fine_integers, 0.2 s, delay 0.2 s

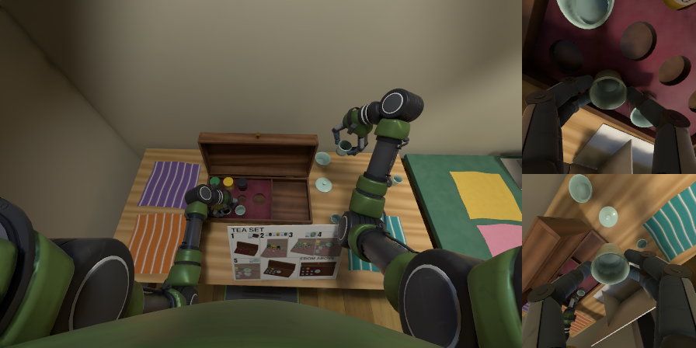R 568 -271 372, 0 0 -100, -64 -77 0, 38, tips 0 -28 145, 12 27 146, -12 28 146. L 422 180 51, 0 0 -100, 49 -87 0, 39, tips 0 28 145, 12 -27 146, -12 -28 146. Base. Head 3 60. Camera 100 3 964, 49 3 -87, 5 -100 0
56818,-27147,37205,-29499,10747,-65,3788,0,-2765,14480,1151,2705,14647,-1152,2759,14628,42235,17989,5109,-30349,-8036,36,3867,0,2818,14530,1151,-2747,14589,-1152,-2772,14617,0,0,0,511,10508

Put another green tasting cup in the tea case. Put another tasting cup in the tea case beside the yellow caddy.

56823,-27145,37216,-29499,10746,-64,2302,0,-1997,14295,1151,2112,14536,-1151,1979,14441,42237,17977,5059,-30353,-8039,23,4353,0,3143,14559,1151,-3082,14608,-1152,-3108,14634,5,4,3,523,10503
